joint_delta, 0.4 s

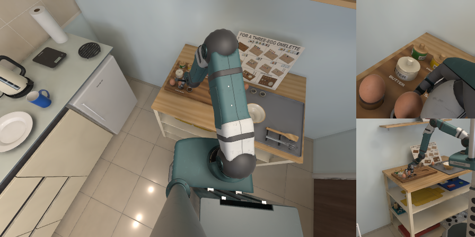R joints -18 54 107 -23 34, 609 210 937, 5 37 -93, 99 -15 0, 23, tips 15 19 124, 15 69 125, 6 44 63. Torso joints 800. Base. Camera -2 179 1727, 39 4 -92, 10 -100 0

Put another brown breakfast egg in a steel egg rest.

R499516487505507485t501511498i501490498m500500500 B500500500
